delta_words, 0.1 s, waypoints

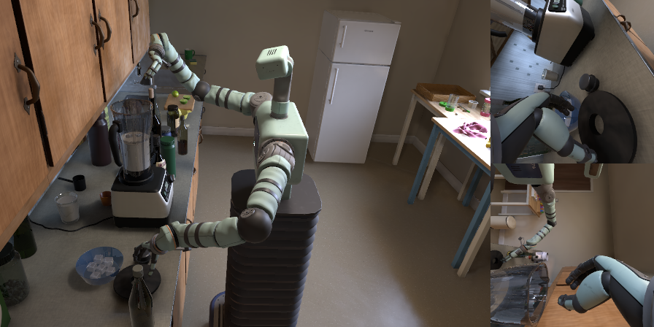R -341 460 1411, -45 65 -62, 52 -37 -77, 20, tips 12 23 105, 18 56 105, 3 56 105. L -269 941 919, -29 92 -25, 65 0 -76, 70, tips 13 2 105, 18 -80 105, 4 -81 105. Base. Camera 1036, 4 50 87, 100 -7 0

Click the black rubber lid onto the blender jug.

R left 1 away 1 tipaway 0 close 1t500501499i500501500m500500500 L right 3 down 18 near 14 ccw 1 close 1t500500500i500500500m500500500 B500500500
